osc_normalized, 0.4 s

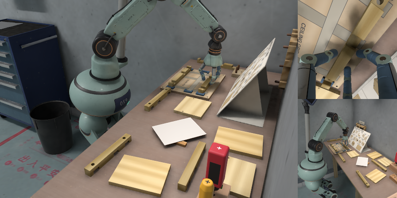R 437 266 46, -6 2 -100, 100 0 -6, 47, tips 0 -33 146, 26 16 146, -26 16 146. Base. Camera 769 -968 620, -44 76 -48, 87 49 -2

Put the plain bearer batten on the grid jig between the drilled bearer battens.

[-0.042, 0.220, 0.235, -0.006, -0.031, 0.260, 0.23, 0.000, 0.007, 0.002, -0.007, -0.007, 0.000, 0.007, -0.007, 0.000, 0.000, 0.000, 0.000]
